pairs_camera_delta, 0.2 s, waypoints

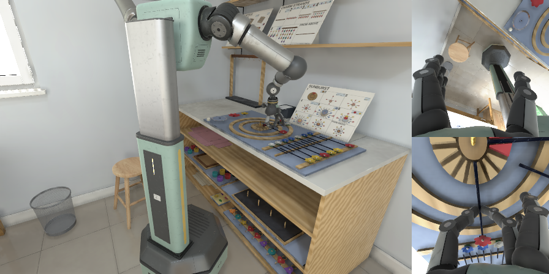R 407 -64 1324, 10 90 42, 87 -29 40, 0, tips 0 -11 145, 23 78 145, 0 7 147, -23 78 145. L -224 -600 1442, 1 92 38, 85 19 -50, 126, tips 0 76 145, 23 -74 147, 0 -74 147, -23 -74 147. Base. Camera 1308, -2 -92 -38

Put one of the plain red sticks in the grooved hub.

R: position x=+0 y=+1 z=+2 rotation rx=+0.4 ry=-0.4 rz=-0.4 grip=-1 thumb thumb_x=+0 thumb_y=+5 thumb_z=-2 index index_x=+0 index_y=+0 index_z=+0 middle middle_x=+0 middle_y=-11 middle_z=-6 ring ring_x=+0 ring_y=+0 ring_z=+0 | L: position x=+0 y=+0 z=-1 rotation rx=+0.0 ry=+0.0 rz=+0.1 | base forward=+0 left=+0 turn_left=+0.0
